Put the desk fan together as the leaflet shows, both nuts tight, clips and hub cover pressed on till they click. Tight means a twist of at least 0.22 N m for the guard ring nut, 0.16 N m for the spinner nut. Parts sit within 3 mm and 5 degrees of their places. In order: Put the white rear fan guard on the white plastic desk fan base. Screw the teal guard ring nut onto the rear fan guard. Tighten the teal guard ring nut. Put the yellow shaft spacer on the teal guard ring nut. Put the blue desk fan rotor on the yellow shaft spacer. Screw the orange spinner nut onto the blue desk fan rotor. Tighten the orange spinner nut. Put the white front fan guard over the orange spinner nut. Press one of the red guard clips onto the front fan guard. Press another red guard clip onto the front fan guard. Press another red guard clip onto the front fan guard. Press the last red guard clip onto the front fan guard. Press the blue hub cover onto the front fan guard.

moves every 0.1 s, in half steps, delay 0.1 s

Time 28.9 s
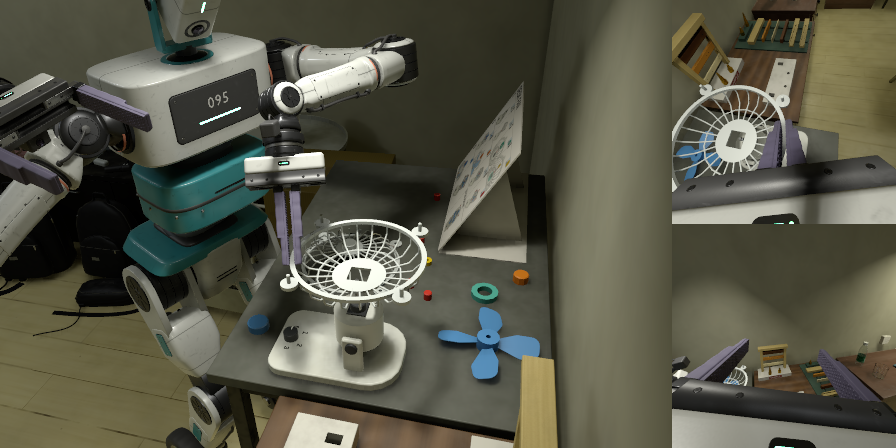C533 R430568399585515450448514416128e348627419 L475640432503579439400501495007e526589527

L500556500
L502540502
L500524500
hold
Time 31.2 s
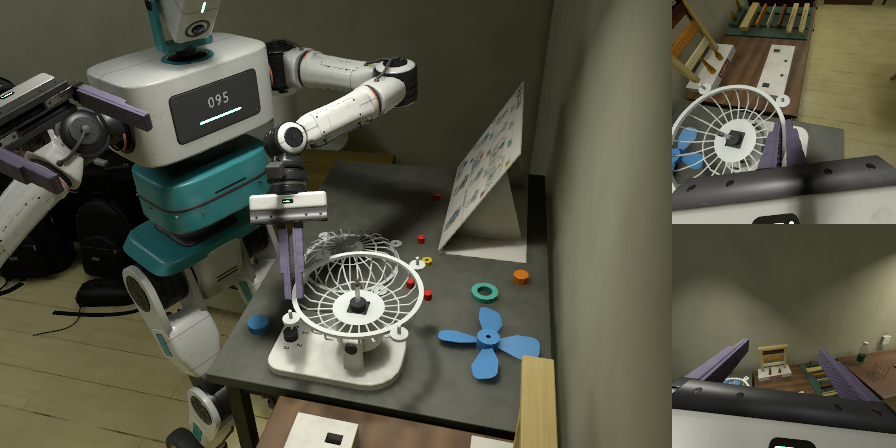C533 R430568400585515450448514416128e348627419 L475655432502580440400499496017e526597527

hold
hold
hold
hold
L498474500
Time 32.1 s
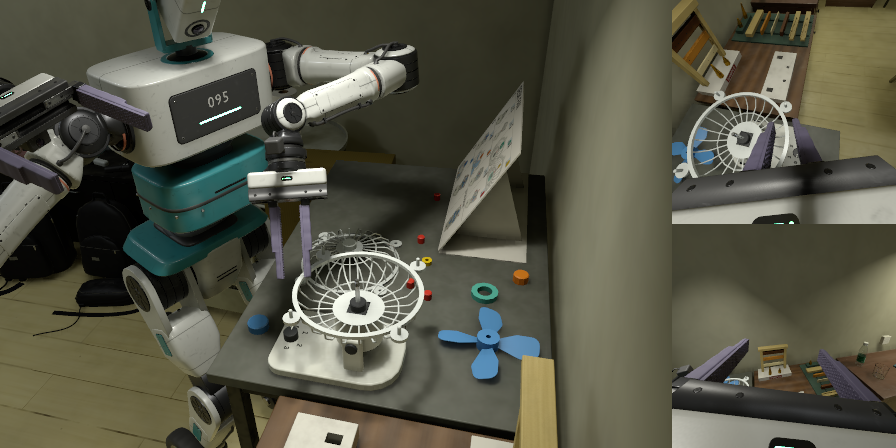C533 R430568399585515450448514416128e348627419 L477640436504581441400499493032e527587529

L556462577514478501516
L569486586518474502500
L577502585520472504519
L584516578521470506500
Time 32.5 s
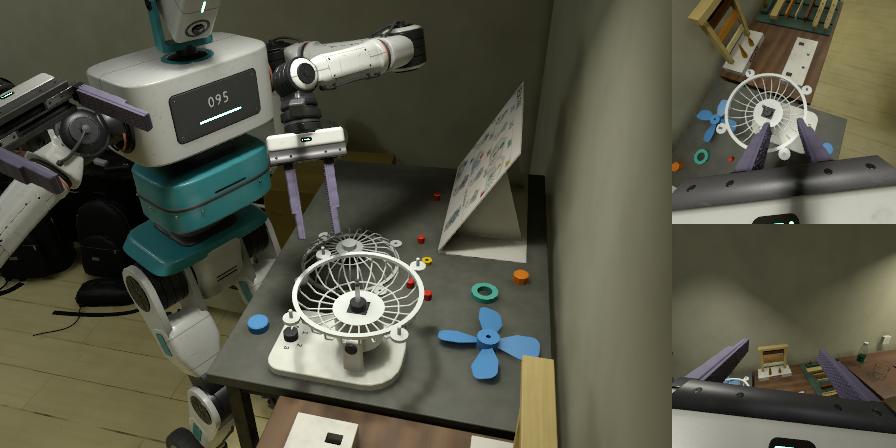C533 R430568399585515450448514416128e348627419 L493635455512588454404499472054e532583541

L588524574521468506506e522500558
L591530565521468506500
L592532557519470508507
L594538551519470510500
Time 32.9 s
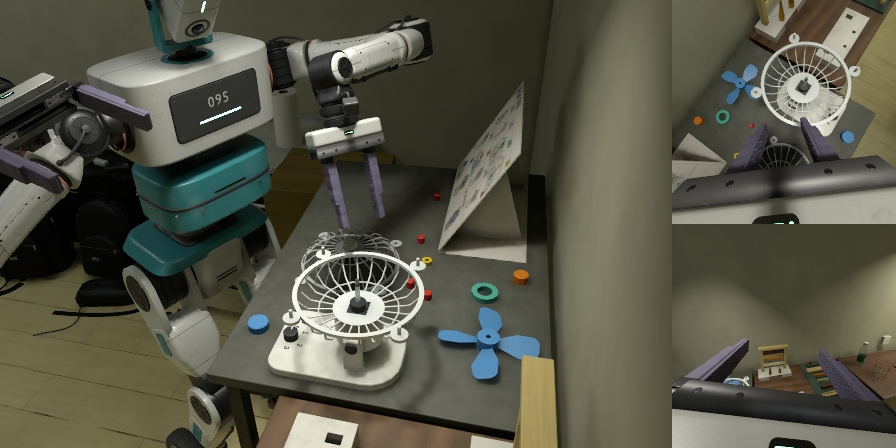C533 R430568399585515450448514416128e349627419 L513642469515594471413499450067e537584553

L597542543517470508504
L596544533517472508500
L595548525517472510500
L594550519515472511500
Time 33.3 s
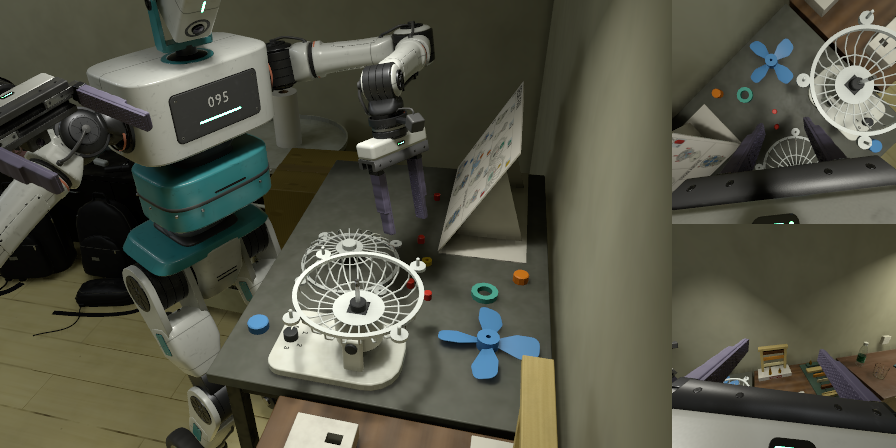C533 R430568399585515450448514416128e348627419 L534652476512598487426500433071e539589559

L592554513511474511500
L589558505511476511500
L586562497511478509500
L579566490509480509500
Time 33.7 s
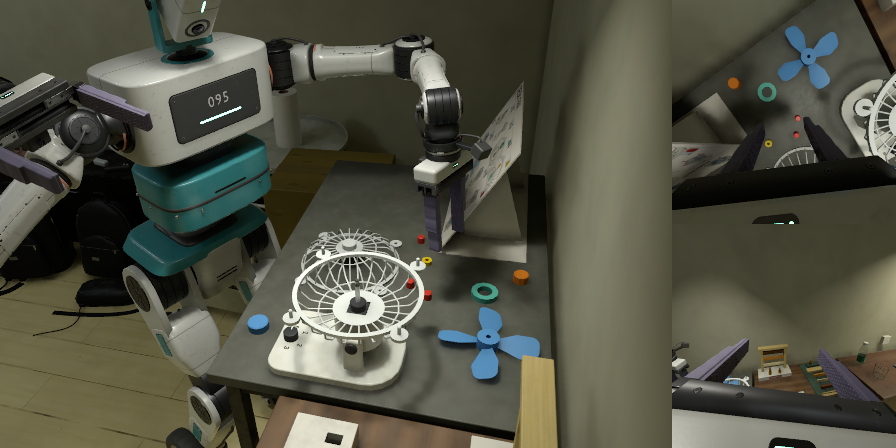C533 R430568400585515450448514416128e348627419 L551663477505600496438500422071e538595554

L571568487505482508500
L553566487502486504500
L535558488502492502500
L519542490502496500500
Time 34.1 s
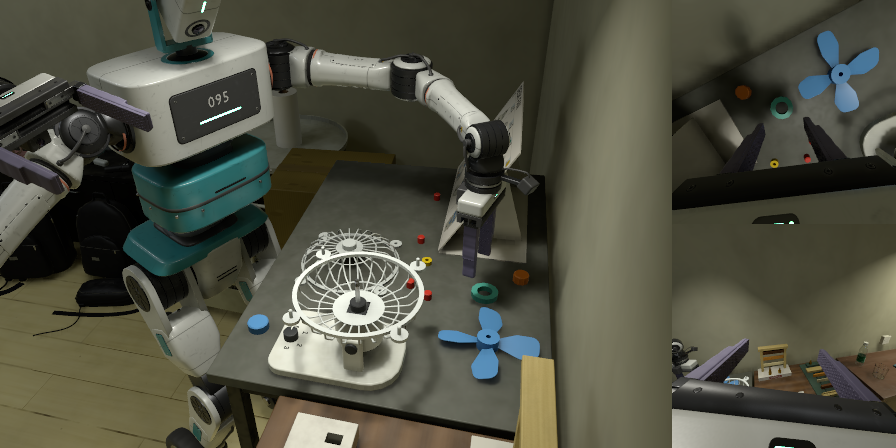C533 R430568399585515450448514416128e348627419 L564678475500600500447500415071e535603544

L508526495
L502512498
hold
hold
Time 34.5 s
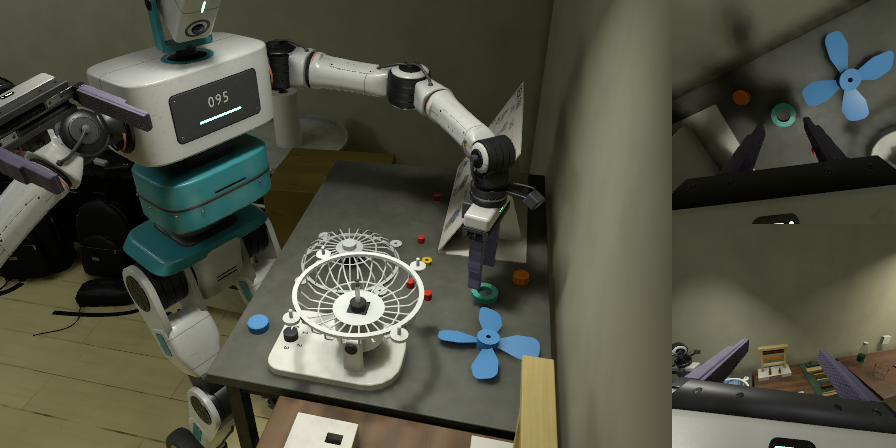C533 R430568399585515450448514416128e348627419 L564681474500600500447501415071e534604543

hold
L506516495498500500500
L509534491
L507544493
L506540495
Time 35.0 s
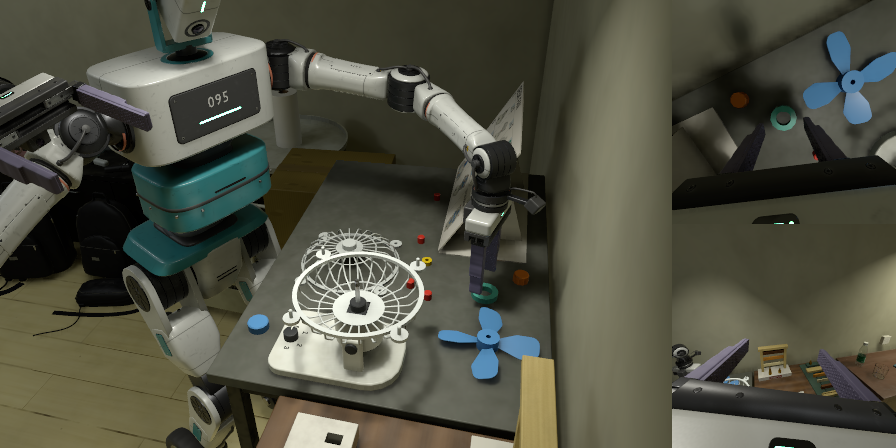C533 R430568399585515450448514416128e348627419 L565686473500600500447500415071e533607540

L504530498
L502518498
hold
L500502500
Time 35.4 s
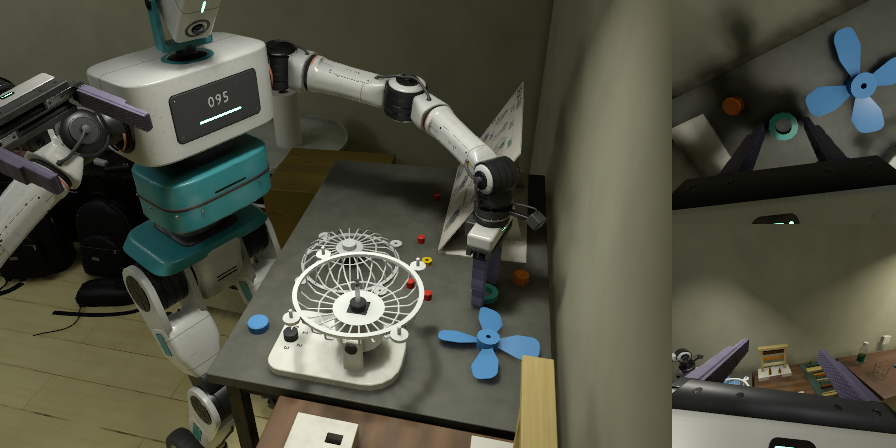C533 R430568399585515450448514416128e348627419 L566692473500600500447500415071e532610539

hold
hold
L500500502500500498460
L500502502500500498460
L500500502500500500460
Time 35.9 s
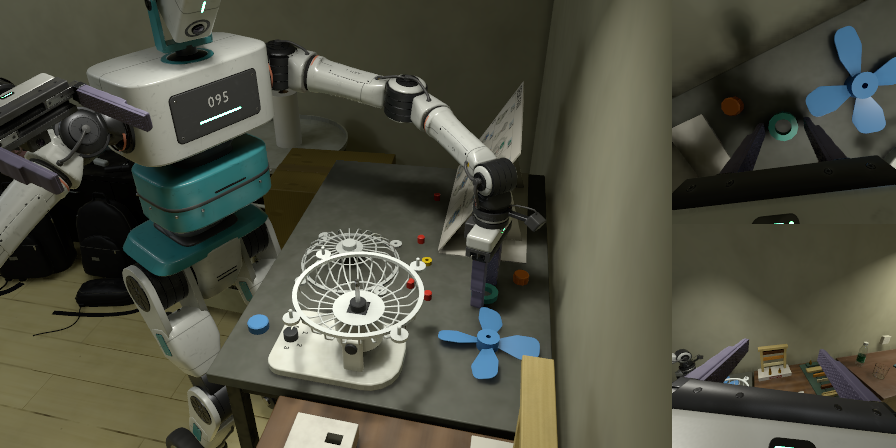C533 R430568399585515450448514416128e348627419 L566692473501600500447500415071e532610539

hold
L500500500500500500460
L500500500500500500460
L500500500500500500490
